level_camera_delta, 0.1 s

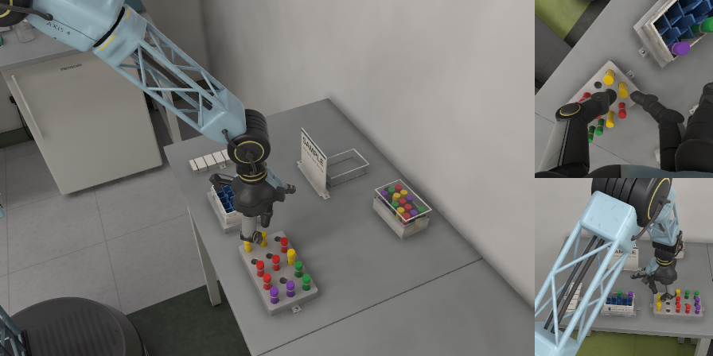R -58 827 716, 3 100 5, 37 -6 93, 24, tips 0 -24 176, 30 125 157, 0 23 178, -30 125 157. Base. Camera 910, -4 68 73, 100 5 0

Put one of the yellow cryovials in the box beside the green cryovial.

R501514500500500500501t500500500i500500500m500499500r500500500 B500500500
